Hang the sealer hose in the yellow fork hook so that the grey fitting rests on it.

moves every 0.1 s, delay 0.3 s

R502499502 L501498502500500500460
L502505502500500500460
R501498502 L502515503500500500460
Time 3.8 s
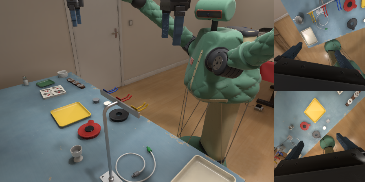C527 R422526493500600500487500599110e504493588 L526527384500600500487500599110e651494375

L502529504500499500460
L501541506500498501461
L501551507500497501500e497517487
L501553507499495502500
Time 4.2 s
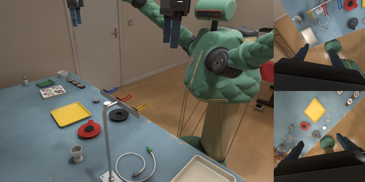C527 R422526493500600500487500599110e504493588 L526531385500600500487500599058e651496374

L502555508499494502500
L502553508500493502500
L502556508500493502500e493516488
L501554507499493503500e492513490
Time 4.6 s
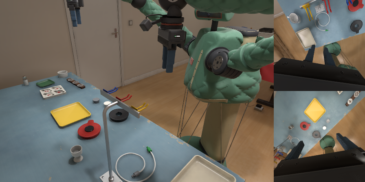C527 R422526493500600500487500599110e504493588 L526553387498600499481500598029e652502369

L501554507499493503500e490513490
L501555507499493502500e487513490
L502555507499493502500e485514490
L502554507499493502500e483514489
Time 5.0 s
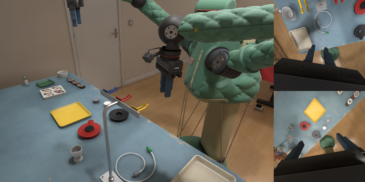C527 R422526493500600500487500599110e504493588 L526578389495600498471500596029e653509365

L500554506499493502500e480515488
L498554504499493503500e477518487
L496556501499493502500e473523485
L492554497499493502500e470528483
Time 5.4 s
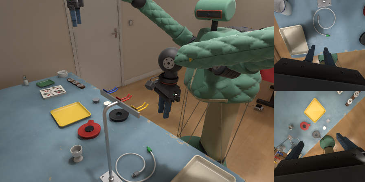C527 R422526493500600500487500599110e504493588 L526602392493600497461500592029e649513362

L486553492499493502500e469535481
L481549487499493503500e469541481
L477543482499494502500e470543482
L475535479499495502500e472546484
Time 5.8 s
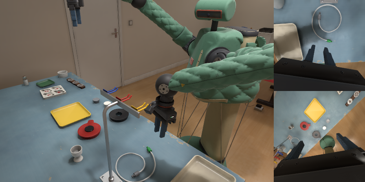C527 R422526493500600500487500599110e504493588 L523626391491599494452500588029e640521357

L474528478e479554484
L475520478499499501500
L476516477499499501500e473518496
L479510481e470495502
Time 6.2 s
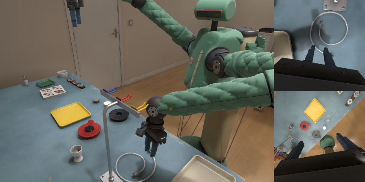C527 R422526493500600500487500599110e505493588 L512644383489599493445500583029e629536350

L483506486e473491503
L489501491
L496499496
hold
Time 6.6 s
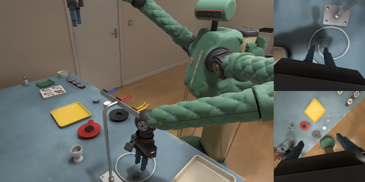C527 R422526493500600500487500599110e505493589 L502652374489599492444501583029e622545348

R502498500
L502497501
hold
L502497501
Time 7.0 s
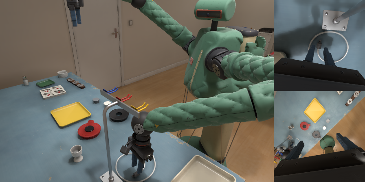C527 R422526493500600500487500599110e505493589 L500652372489599492444500583029e618544348

L503496501
R502499502 L503495502
L503496501
hold
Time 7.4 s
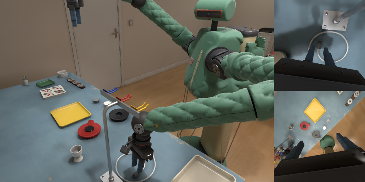C527 R422526493500600500487500599110e505493588 L500652372489599492444500583029e618544348

hold
hold
L500503500
L500509499
L500513499500499500500
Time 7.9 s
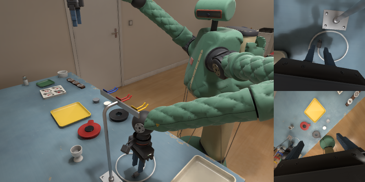C527 R422526493500600500487500599110e505493589 L501652372489599492444500583029e619544348

L499515499
L500512499
L500508500
L501504501
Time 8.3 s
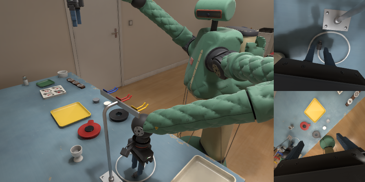C527 R422526493500600500487500599110e505493589 L500655372489599492444500583029e617544348

L502501501
hold
L501498500500500500471
hold
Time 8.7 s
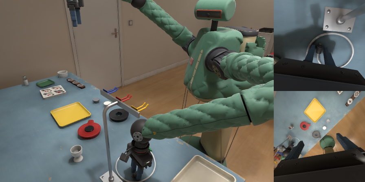C527 R422526493500600500487500599110e505493589 L499661371489599492444500583029e614545348

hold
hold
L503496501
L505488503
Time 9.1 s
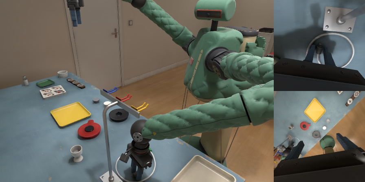C527 R422526493500600500487500599110e505493589 L499661371489599492444500583021e614545348

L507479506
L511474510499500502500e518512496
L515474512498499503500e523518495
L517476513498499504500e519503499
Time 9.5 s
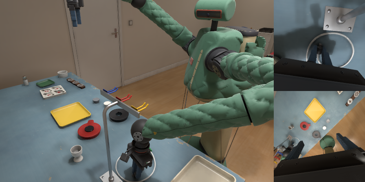C527 R422526493500600500487500599110e505493589 L500659372489599492444500583016e615545348

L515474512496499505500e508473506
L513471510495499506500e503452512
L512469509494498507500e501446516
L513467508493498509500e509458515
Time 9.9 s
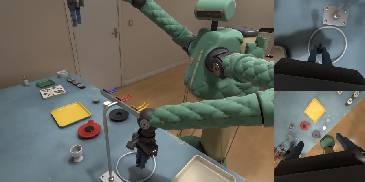C527 R422526493500600500487500599110e505493589 L504650376485598490443499582017e626549347

L513458506492498512500e520467514
L512449503490497514500
L511443502489497514500
L510444501488497514500
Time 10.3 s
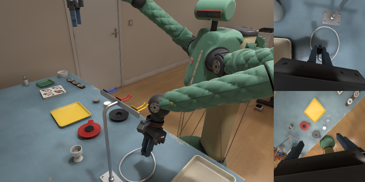C527 R421526493500600500487500599110e504493589 L509639379476596482441500581016e631527354

L508444500488497515500e526482514
L508444500488497515500e526485513
L508445500488497514500e523489512
L507444498488497514500e522492511
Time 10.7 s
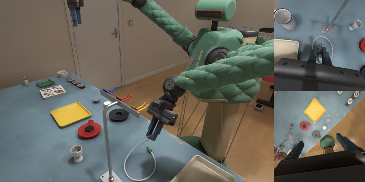C527 R422526493500600500487500599110e504493588 L514616380457584466438500578016e645513361

L503442495488497513500e518494509
L497445491490498511500e511495507
L490451487494498507500e502494505
L486461485497499503500e495494502
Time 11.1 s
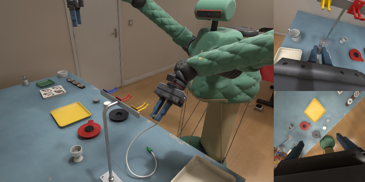C527 R422526493500600500487500599110e504493588 L517592380443565450434500575016e658506369

L485472486e491496499
L489484490e490499497
L496491495e491501496
Le493502496
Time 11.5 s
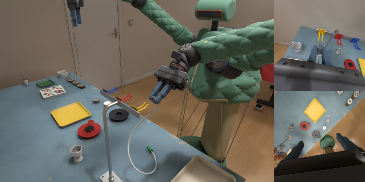C527 R422526493500600500487500599110e504493588 L513572374438554443432500573016e663501373

hold
hold
hold
L500499501500500501500
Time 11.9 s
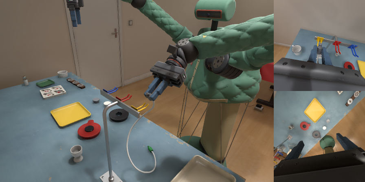C527 R422526493500600500487500599110e504493588 L510568371438554443432500574016e662500374

L500500501
hold
L501499502
L501498502
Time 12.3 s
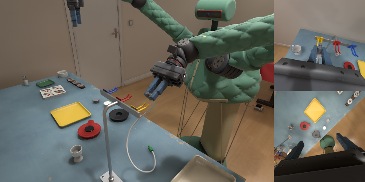C527 R422526493500600500487500599110e504493588 L510568371438554443432500574016e662501373

hold
hold
L499498499
L496498496
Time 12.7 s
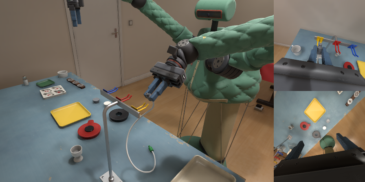C527 R422526493500600500487500599110e504493588 L510569371438553443432500574016e662501373

L494499494499499500500
L493499494499497500500
L494498494500494500500e476498495
L495498495500491500500e473496496
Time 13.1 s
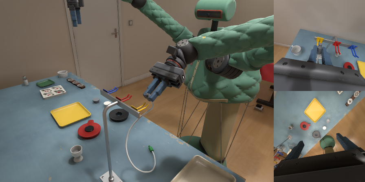C527 R422526493500600500487500599110e504493588 L509569370438553443432500574016e661502372

L496498495499489500500
L495499494499487500500
L495500494500487500500
L496500495500488500500
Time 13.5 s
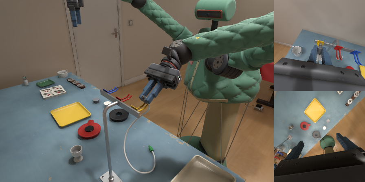C527 R422526493500600500487500599110e504493588 L506569367441553439428500569016e654500371

L497500496500490500500
L497500497500493500500
L497500497500496501500
L497500497500498501500
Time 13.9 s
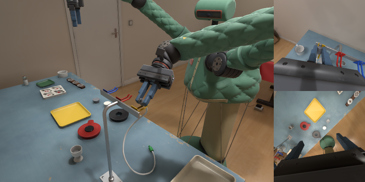C527 R422526493500600500487500599110e504493588 L503570364455553428415501553016e644498371

L498501498
hold
hold
hold
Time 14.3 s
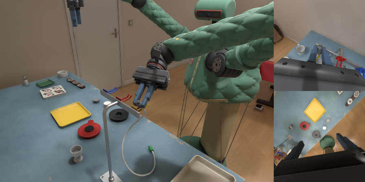C527 R422526493500600500487500599110e505493588 L502571362460553425412500547016e638497371

L501497502
hold
hold
hold
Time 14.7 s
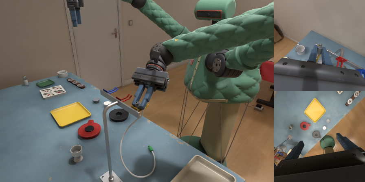C527 R422526493500600500487500599110e504493588 L501571362461553425412500547016e638497370

hold
hold
hold
L501498501500500500517
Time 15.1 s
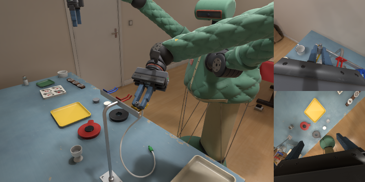C527 R422526493500600500487500599110e504493588 L501571362461553425412500547016e638497370

hold
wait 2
L501497502
L503494505e492496502
L506490509
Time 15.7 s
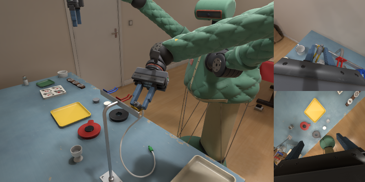C527 R422526493500600500487500599110e504493588 L501571362461553425412500547033e638497370

L510485514
L514482517500500500540
L521480521499500500540
L527481524500500500540
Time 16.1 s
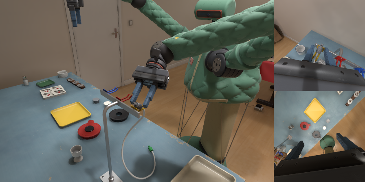C527 R422526493500600500487500599110e504493588 L502569363461553425412500547033e638495372

L528482522500500500540e516493509
L527484520500500500540e515492510
L521488516500500500535e510495507
L516491513
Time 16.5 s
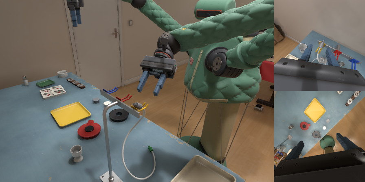C527 R422526493500600500487500599110e504493588 L510562372460553425412500547057e646493375

L509494507
L504497503
hold
hold
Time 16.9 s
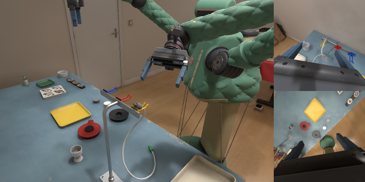C527 R422526493500600500487500599110e504493588 L519557378460553425412500547110e655490379

hold
hold
L502497502
hold
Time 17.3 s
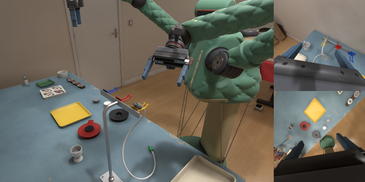C527 R422526493500600500487500599110e504493588 L520557379460553425412500547110e656490380

hold
hold
hold
hold
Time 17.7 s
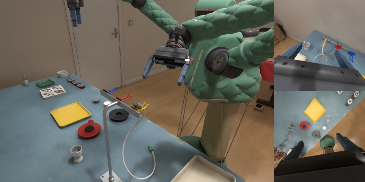C527 R422526493500600500487500599110e504493588 L520557379460553425412500547110e656490380

hold
hold
hold
hold
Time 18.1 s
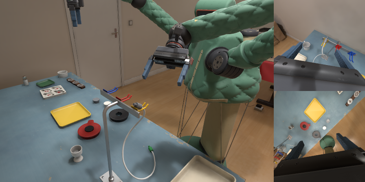C527 R422526493500600500487500599110e504493588 L520557379460553425412500547110e656490380

hold
hold
hold
hold
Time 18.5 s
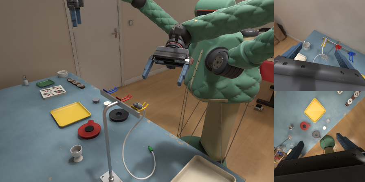C527 R422526493500600500487500599110e504493588 L520557379460553425412500547110e656490380

done
